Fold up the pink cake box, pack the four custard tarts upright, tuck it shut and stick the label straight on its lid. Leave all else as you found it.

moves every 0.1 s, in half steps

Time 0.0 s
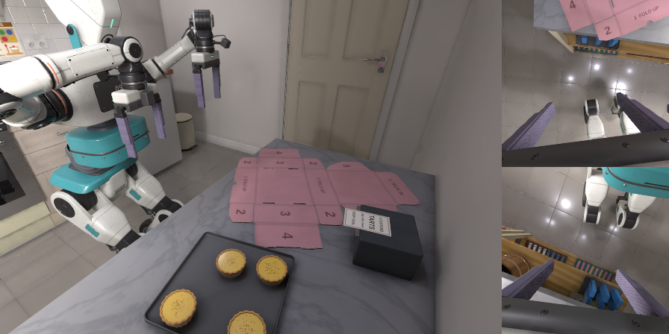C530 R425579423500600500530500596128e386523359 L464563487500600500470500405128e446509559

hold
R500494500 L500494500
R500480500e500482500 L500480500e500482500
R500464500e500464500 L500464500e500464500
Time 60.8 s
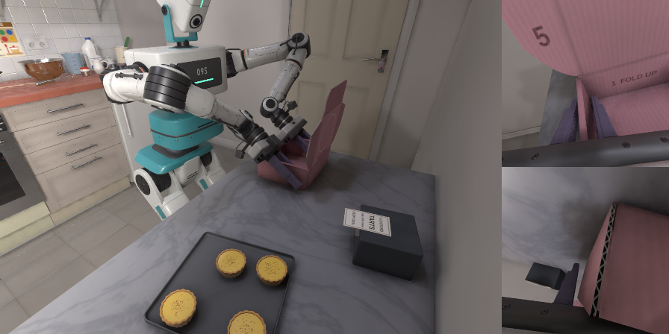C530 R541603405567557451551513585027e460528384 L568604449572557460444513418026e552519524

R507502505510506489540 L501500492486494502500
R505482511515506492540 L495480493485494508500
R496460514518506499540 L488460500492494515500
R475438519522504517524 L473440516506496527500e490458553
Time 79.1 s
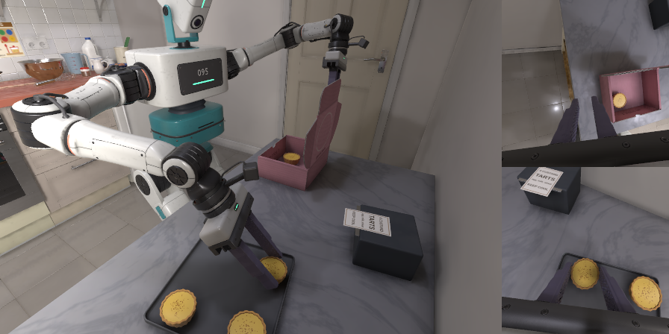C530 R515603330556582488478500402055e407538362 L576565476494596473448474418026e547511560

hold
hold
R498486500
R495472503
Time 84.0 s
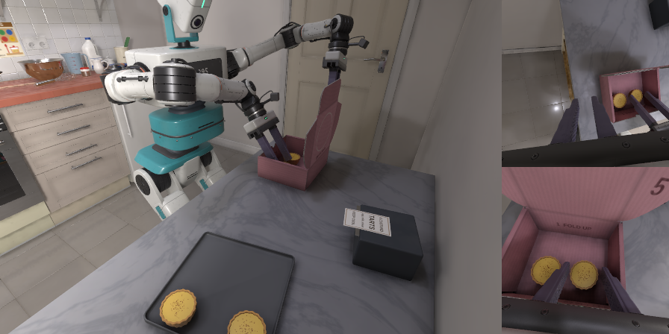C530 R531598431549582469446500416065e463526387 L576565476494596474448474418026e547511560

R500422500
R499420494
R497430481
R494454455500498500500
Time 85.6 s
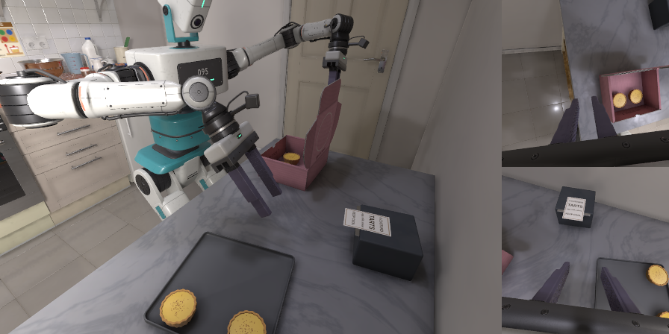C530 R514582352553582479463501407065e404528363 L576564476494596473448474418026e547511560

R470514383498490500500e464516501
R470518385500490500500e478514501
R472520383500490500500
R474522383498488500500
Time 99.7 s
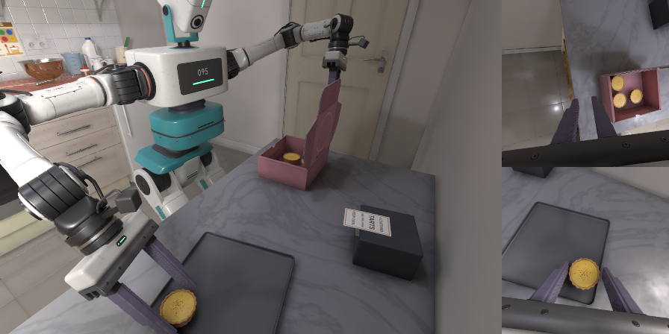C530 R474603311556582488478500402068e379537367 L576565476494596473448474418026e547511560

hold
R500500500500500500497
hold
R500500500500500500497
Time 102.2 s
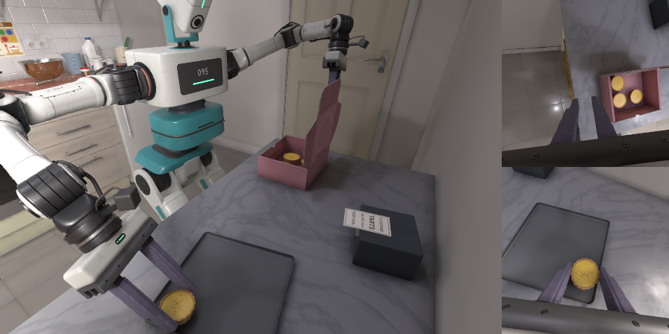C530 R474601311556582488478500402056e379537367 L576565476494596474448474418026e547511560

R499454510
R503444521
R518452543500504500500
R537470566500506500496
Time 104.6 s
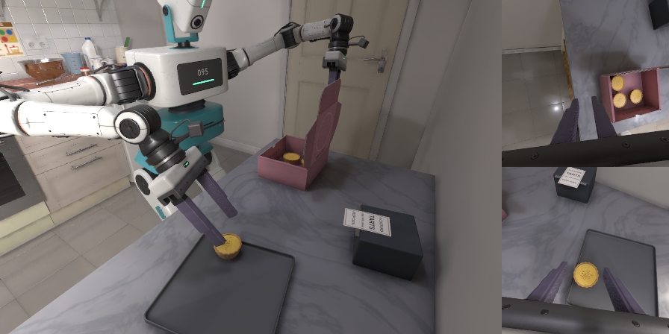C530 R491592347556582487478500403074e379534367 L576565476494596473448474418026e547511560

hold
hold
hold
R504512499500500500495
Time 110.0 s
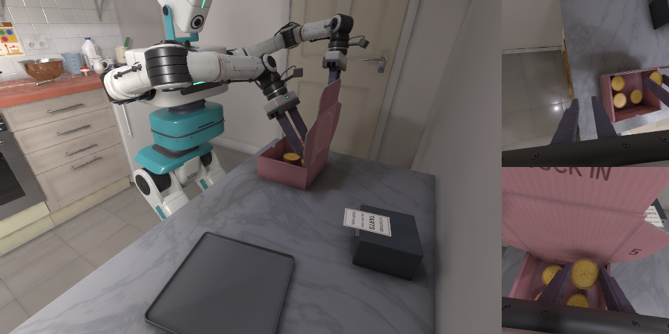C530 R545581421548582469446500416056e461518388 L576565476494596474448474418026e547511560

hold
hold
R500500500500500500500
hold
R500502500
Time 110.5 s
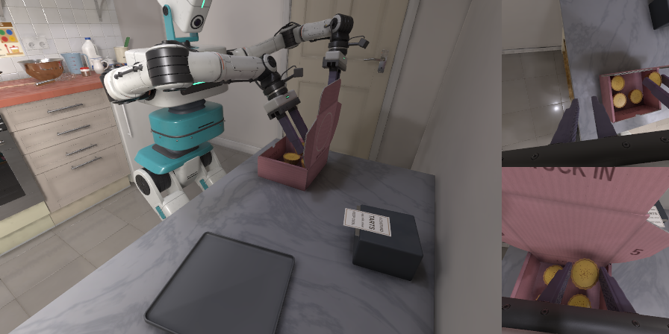C530 R545581422548582469446500416056e462518388 L576565476494596473448474418026e547511560

R500512500
R500524500
R500544500
R500560500
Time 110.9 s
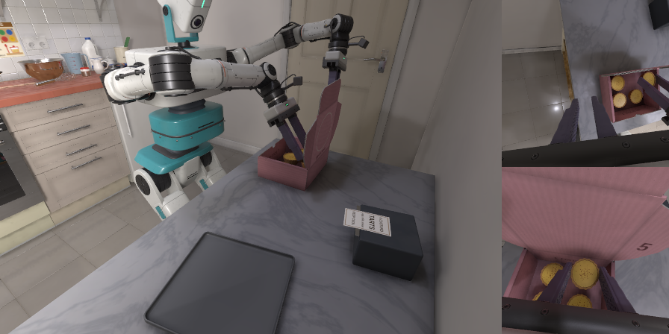C530 R545588422548582469446500416056e462521388 L576565476494596473448474418026e547511560

R498568500
R498562500
R498548500
R500532500
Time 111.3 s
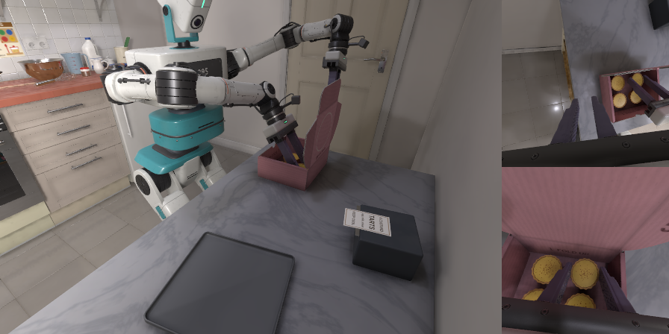C530 R545601422548582469446500416056e464528388 L576565476494596474448474418026e547511560

R500520500
R500514500
hold
R500502500
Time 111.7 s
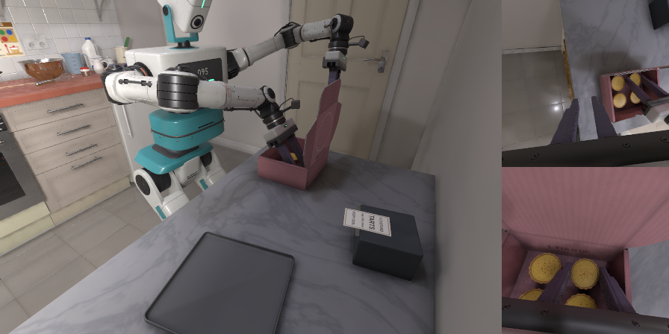C530 R545603422548582469446500416056e464530388 L576565476494596473448474418026e547511560

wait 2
R500500500500502500510 L500500500500500500473
hold
R500500500500500500500
hold
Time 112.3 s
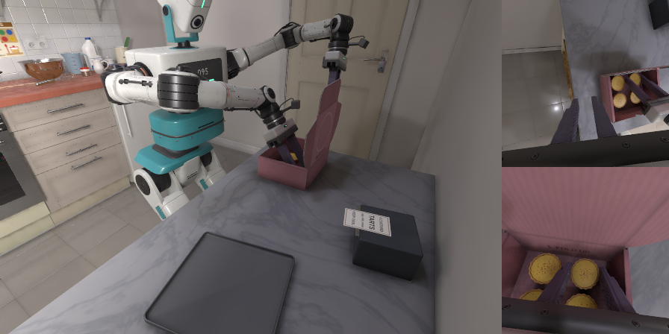C530 R545603422548582469446500416056e464530388 L576565476494596473448474418026e547511560

hold
hold
R500498500
R500488500
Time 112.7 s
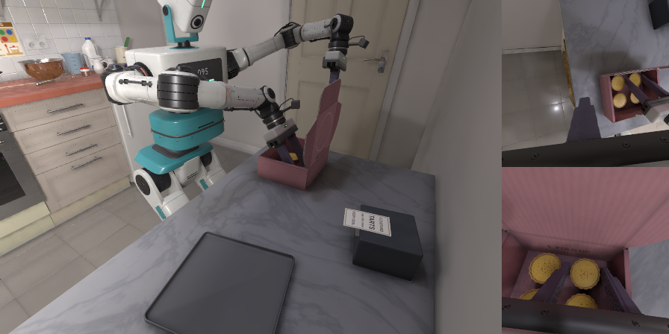C530 R545603422548582469446500416066e464530388 L576565476494596473448474418000e547511560

R500472498
R500446498e492462499
R500426500502500500500e488452498
R496422501510504503500e483464492
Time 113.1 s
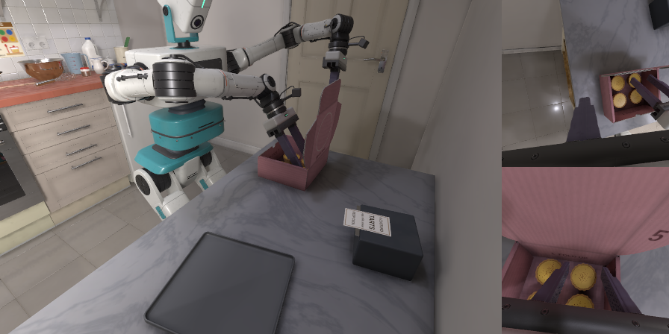C530 R545592422548582469446500416066e463523388 L576565476494596473448474418000e547511560

R488432502521508505500e476476482
R477444503539516510500
R469454504557522514500 L500500498
R463452505572528516500 L506500489500498500500
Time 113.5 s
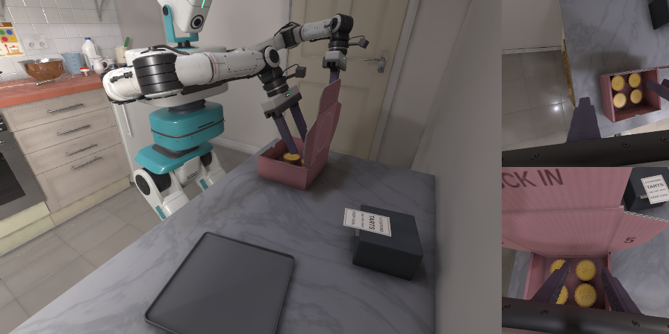C530 R541579422540591489436519425066e456521382 L576564476494596473448474418000e547511560

R463444507582532518500 L512500475500494502500
R469438502586534520500 L520500458502490502500
R479434495588534521500 L526500447501488504500
R487430490588534521500 L523500455499490504500
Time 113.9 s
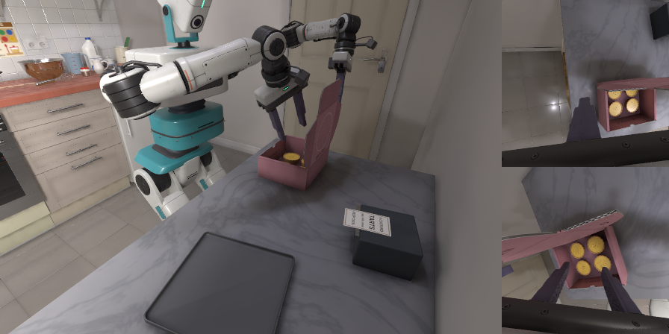C530 R534565422531586540417545467066e445529372 L580564467493596474454473415000e549510551

R492428489588534521500 L516500470500494500500
R496424487588532519500 L508500485
R496422483588532519500
R497422479586534520500
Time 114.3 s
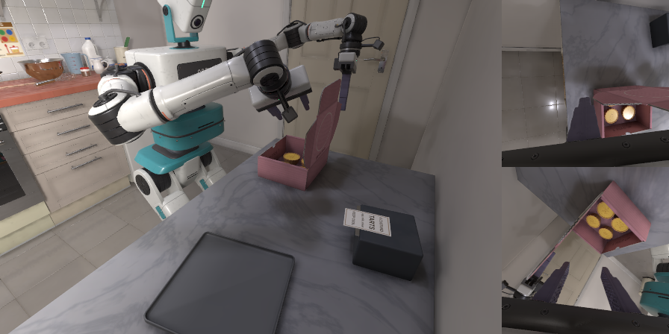C530 R533548419536550579409536519066e437540368 L582565463494596474457474414000e550509546

R499422478582532520500
R503432476573528514500
R510446473559522512500
R527462469541514508500
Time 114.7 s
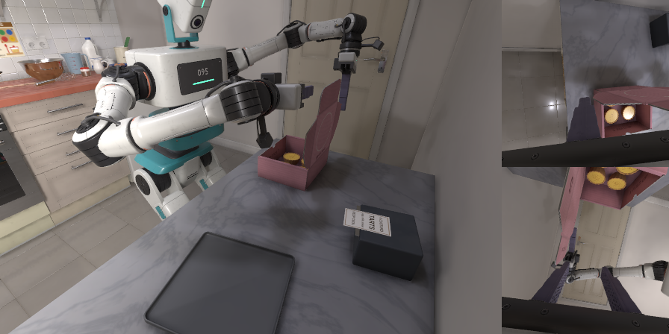C530 R533534413551509586414505550066e428550366 L582564463494596474457474414000e550509546

R545476468524508503500
R558490474510504501500
R561502486
R553518512
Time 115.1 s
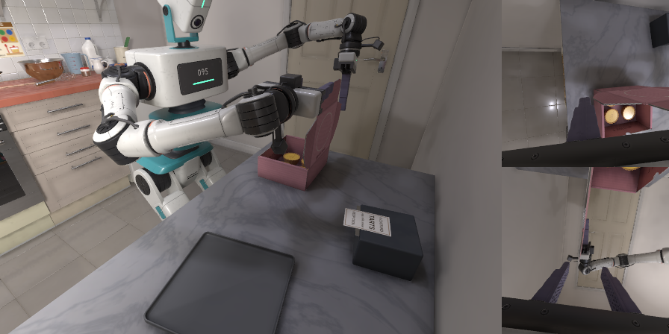C530 R545531407554500584416497554066e438549370 L582565463494596474457474414000e550509546

R542524532
R527524534
R517518525
R508508513
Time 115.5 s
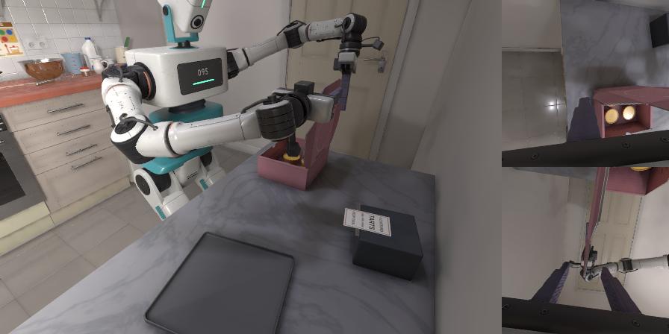C530 R551535413554500584416498554066e443551373 L582565463494596474457474414000e550509546

hold
hold
hold
R500500500502500500460
R500500500502500500460
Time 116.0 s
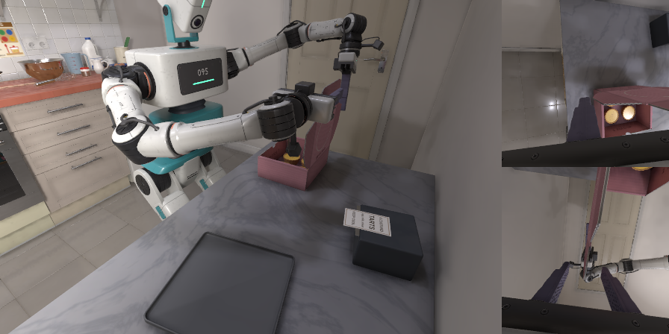C530 R552536414554500584416497554066e444552373 L582565463494596474457473414000e550509546

R500500500500500500460
hold
R500500500500500500460
R500500500500500500474
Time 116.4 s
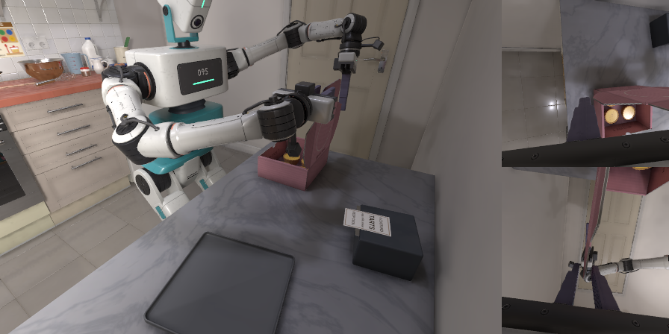C530 R552536414554500584416497554026e444552373 L582565463494596474457473414000e550509546

hold
hold
hold
hold
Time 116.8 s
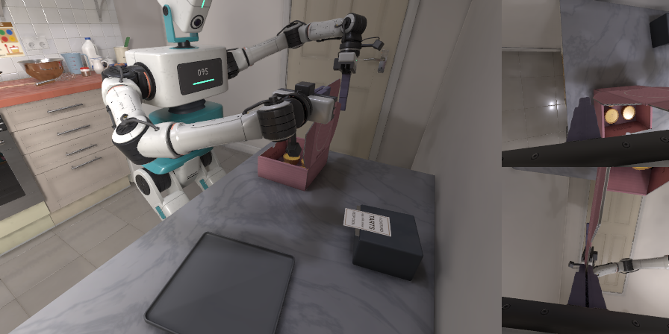C530 R552536414554500584416497554001e444552373 L582565463494596474457473414000e550509546

R498500500
R498500498500500502500
R496500499498500498500
R493502503493500489500
R487504508483500475500
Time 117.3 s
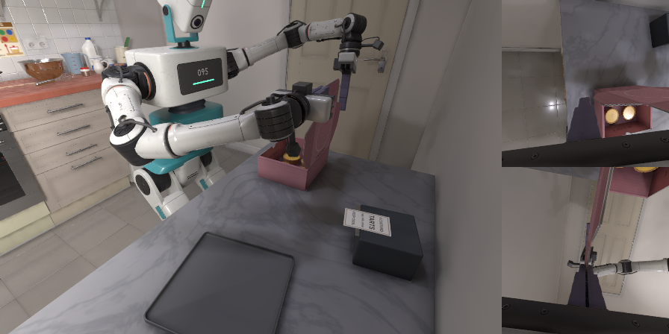C530 R551536414554500584416504554001e442552372 L582564463494596474457473414000e550509546

R480506513472500458500
R471514518462500440500
R467522522452498426500
R467532522445498417500
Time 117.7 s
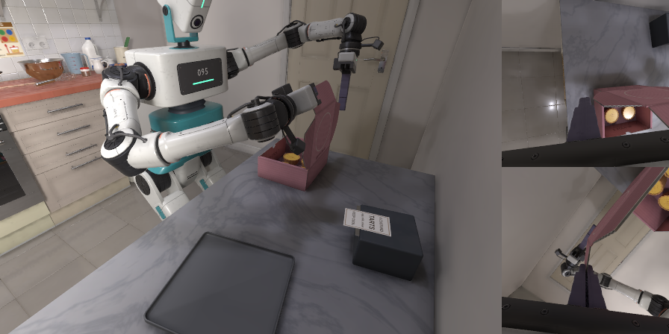C530 R544538419554500584431558544001e437558371 L582564463494596473457473414000e550509546

R471540520444500413500
R477546517442500411500
R484552512442500413500
R491554507444500413500
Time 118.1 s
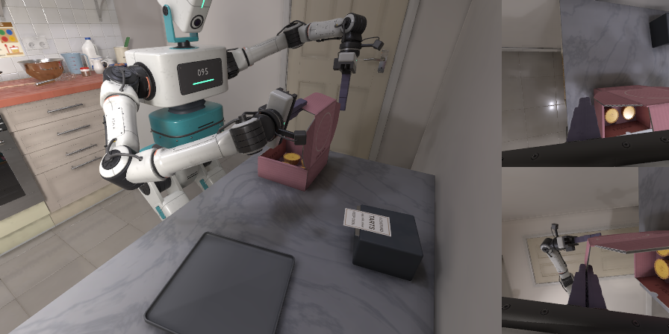C530 R539547422555499584487599509001e431569373 L582564463494596473457473414000e550509546

R498556502442498413500
R507554497443498415500
R515550492443500415500
R520544491448500422500
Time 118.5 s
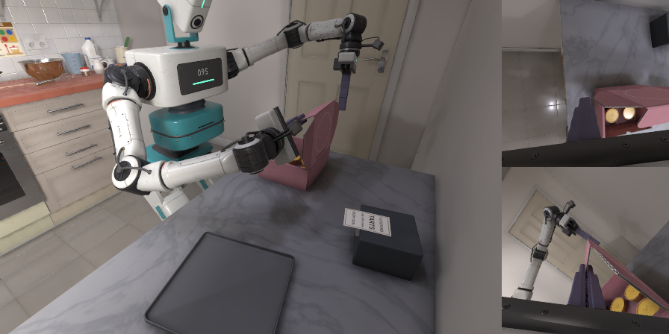C530 R540558421554499584550581469001e433578379 L582564463494596474457473414000e550509546

R524534489457500435500
R520524491467500451500
R515516494478502469500
R511512495488502484500
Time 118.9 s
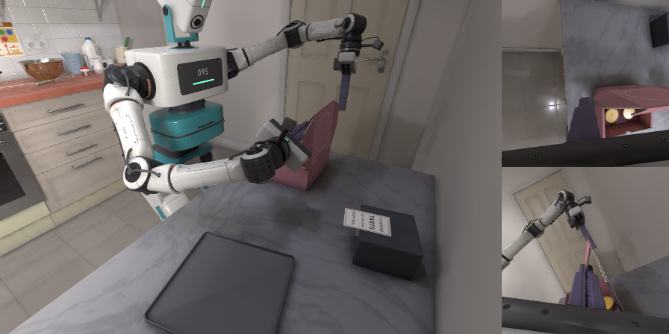C530 R544561419554499584572552454001e437580383 L582564463494596474457474414000e550509546

R506508499
hold
hold
R500502502505502509515
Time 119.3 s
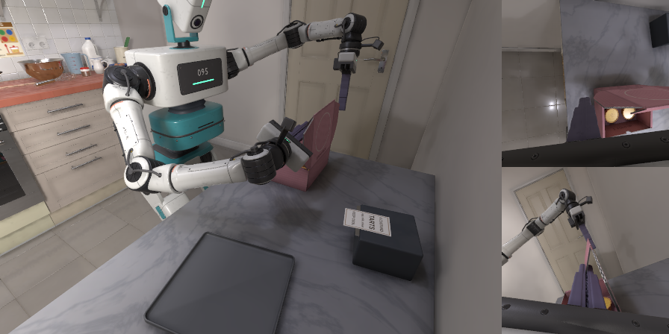C530 R544562419554499584573551454001e438580383 L582564463494596474457474414000e550509546

R497498504511502520500
R491492507521500535500
R486484510531500551500
R482472512541502566500
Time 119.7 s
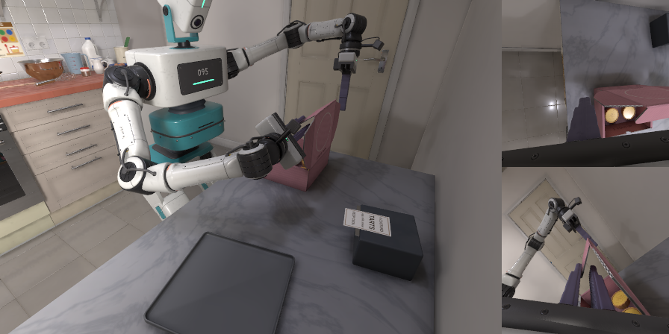C530 R541559420554500584552578467017e435579381 L582565463494596474457473414000e550509546

R482464514546500575500
R486464510546500571500
R492466503540500562500
R493474495530500547500
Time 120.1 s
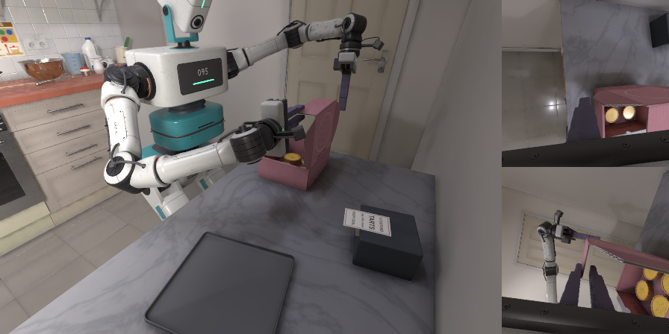C530 R539551422554500584506600496016e431574376 L582565463494596474457473414000e550509546

R488480486522500531500
R479488465515500522500
R469490447508500517500
R470496443498500514500
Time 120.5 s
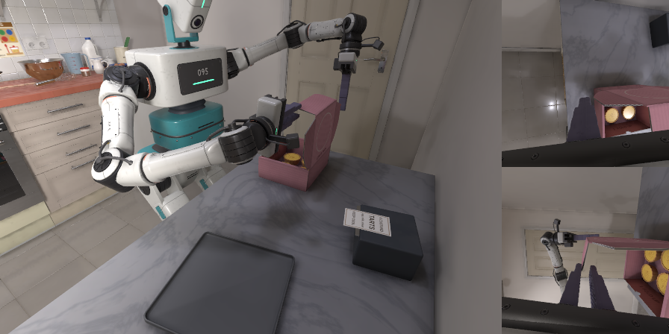C530 R533548413554502584489599505016e427570372 L582565463494596474457473414000e550509546

R475506450484500516500
R482516455463500519500
R486526454444500522500
R486532443432502527500
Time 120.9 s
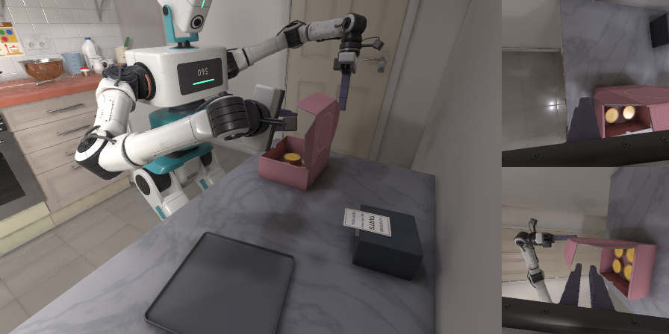C530 R529553403552536578474593474016e426558367 L582565463494596474457474414000e550509546

R483536435423502531500
R487536434420504535500
R499536439424506538500
R514534456436508539500
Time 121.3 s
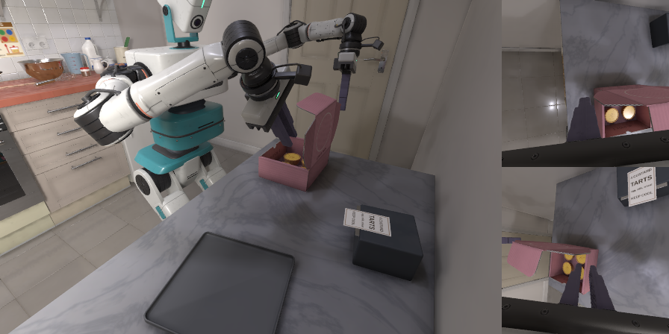C530 R528560389537584541452555431016e433538367 L582564463494596474457474414000e550509546

R526532471448512539500
R522524485464510529500
R513514492477506517500
R507506497
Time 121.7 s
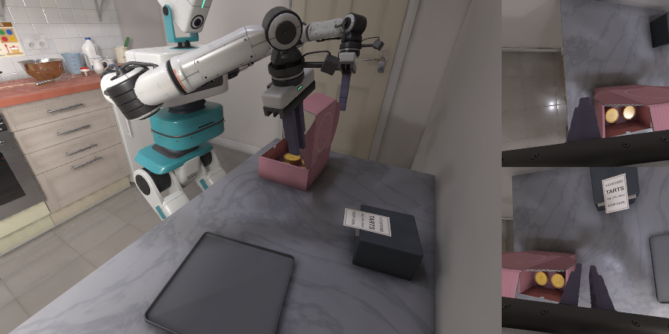C530 R532565385521596517439527425016e447528374 L582564463494596474457474414000e550509546

hold
R502500502500500500500
hold
hold
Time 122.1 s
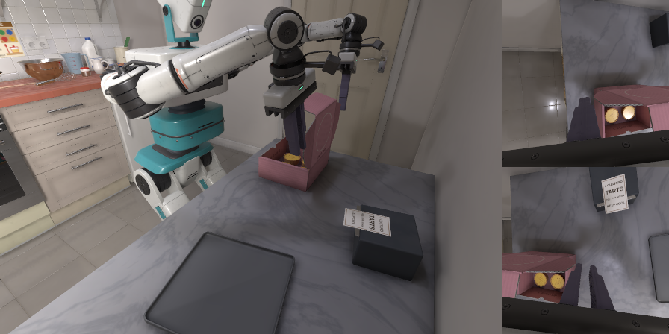C530 R532565386521596517439526425016e448527374 L582565463494596474457473414000e550509546

R505500505 L497500492
R511500510 L494498483
R510500512 L491500480
R506500513 L490500486
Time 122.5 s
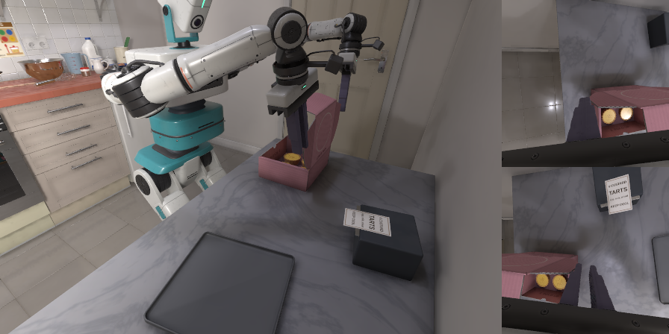C530 R534565388521596517439526425016e449527375 L581565460494596474457474414000e550509544

R498500514 L487500494
R492502515 L484500500
R488502516 L481502505
R483504520500498500500 L475502507500502502500
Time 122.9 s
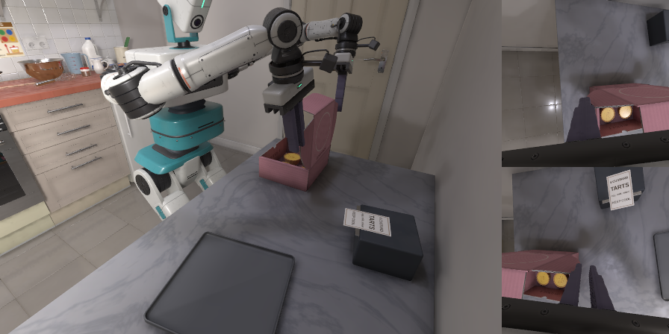C530 R532565390521596516439526425016e448527375 L578565461494596474457474414000e550509546

R480506525500492498500 L469504508498508500500e495496521
R479506531498486498500 L461504507498514498500e492494527
R480504542498486498500 L453504501498514498500
R485502550500488498500 L447502492498512500500
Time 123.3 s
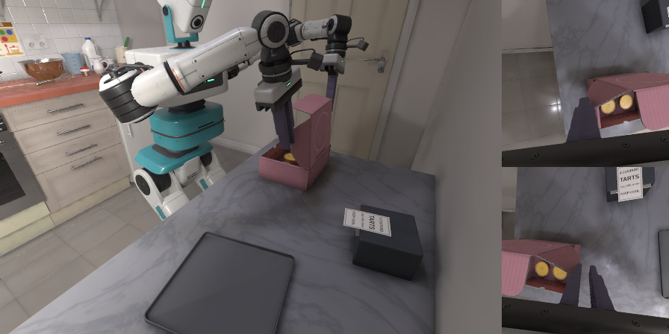C530 R527566397521597515446525420016e444529372 L569565463494596474449475418000e549508551

R494504560 L442502482
R503504563 L443502472
R514506561 L451504463
R517506549 L463504462
